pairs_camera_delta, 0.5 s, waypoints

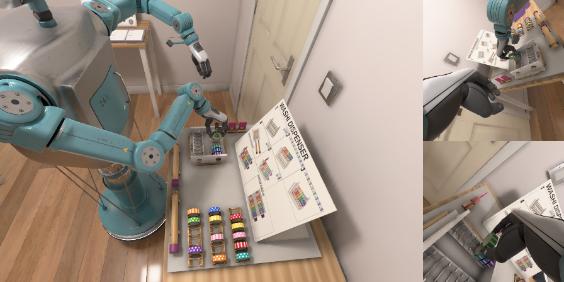R 23 -28 874, -1 81 59, 99 -5 9, 21, tips 15 22 124, 15 72 125, 7 45 62. L -38 -308 950, 14 61 78, -64 -55 54, 16, tips 16 -31 124, 24 -62 125, 6 -62 125. Base. Camera 760, 4 -63 -78

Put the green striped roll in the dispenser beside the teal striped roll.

R: position x=+0 y=+28 z=+25 grip=-15 thumb thumb_x=+1 thumb_y=+13 thumb_z=-2 index index_x=+1 index_y=-13 index_z=-2 middle middle_x=+0 middle_y=+0 middle_z=+0 | L: position x=+0 y=+0 z=+0 grip=+1 thumb thumb_x=+0 thumb_y=+0 thumb_z=+0 index index_x=+0 index_y=+0 index_z=+0 middle middle_x=+0 middle_y=+0 middle_z=+0 | base forward=+0 left=+0 turn_left=+0.0
